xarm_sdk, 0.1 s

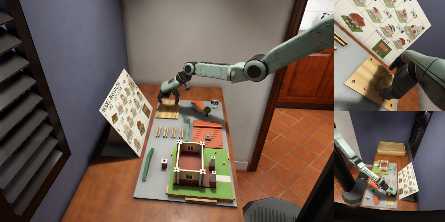R 796 -192 71, 5 -17 -98, 98 20 2, 48, tips 19 10 149, 20 102 150, 8 52 90, -13 48 80. Base. Camera 419 915 809, 27 -78 -57, -95 -32 -1
arm.set_servo_cartesian([795.7, -192.1, 70.6, 178.7, 9.9, 101.1])
arm.set_gripper_position(354)
arm.move_thumb(19.4, 10.2, 149.0)
arm.move_index(19.5, 102.2, 150.2)
arm.move_middle(7.7, 52.2, 89.5)
arm.move_ring(-13.0, 48.3, 79.8)
base.move(0.0, 0.0, 0.0)

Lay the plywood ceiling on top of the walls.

arm.set_servo_cartesian([796.6, -192.8, 47.8, 178.6, 9.9, 101.0])
arm.set_gripper_position(356)
arm.move_thumb(19.4, 11.6, 148.9)
arm.move_index(19.5, 102.4, 150.2)
arm.move_middle(7.7, 52.2, 89.6)
arm.move_ring(-13.1, 48.5, 79.1)
base.move(0.1, 0.0, 0.0)
